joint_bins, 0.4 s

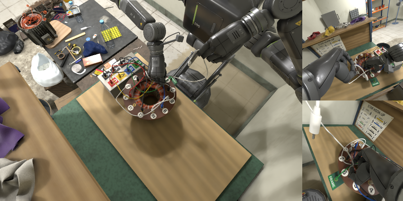R joints 106 29 -96 116 73 -50 66, 412 61 183, -13 26 -96, 80 59 5, 1, tips 18 34 107, 18 55 109, 6 45 63, -11 43 56, -22 42 51. L joints 118 58 -56 128 94 -91 80, 350 152 414, 17 -38 -91, -98 0 -18, 0, tips 18 -39 107, 19 -51 108, 7 -45 63, -10 -43 56, -22 -42 51. Torso joints 262. Base. Camera 687 294 832, -23 -29 -93, -74 67 -2

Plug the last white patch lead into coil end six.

123 129 126 130 120 130 130 0 128 129 126 128 127 127 128 128 128 128 128 128 128 128 128 128 128 128 128 128 128 128 0 128 128 128 128 128 128 128 128 128 128 128 128 128 128 128 128 128 128 128
